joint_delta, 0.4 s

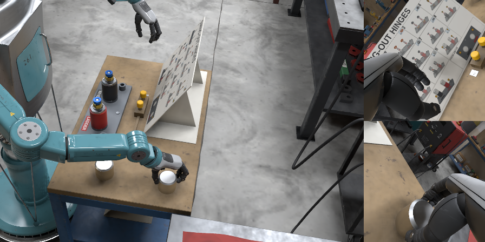R joints 76 39 -78 61 78 -44 -3, 654 -276 41, 1 0 -100, 91 41 0, 52, tips 15 10 124, 21 77 125, 4 77 126. L joints 128 67 -122 122 78 -49 34, 472 258 194, 0 1 -100, -91 42 0, 38, tips 15 -21 125, 21 -73 126, 4 -73 125. Torso joints 327. Base. Camera 729 -1095 1123, -4 71 -71, 99 14 8

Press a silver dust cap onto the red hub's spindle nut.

R521509480517509495514483t503540490i499474493m501485496 L499500499500498501501501t500500500i500500500m500500500 T501 B500500500
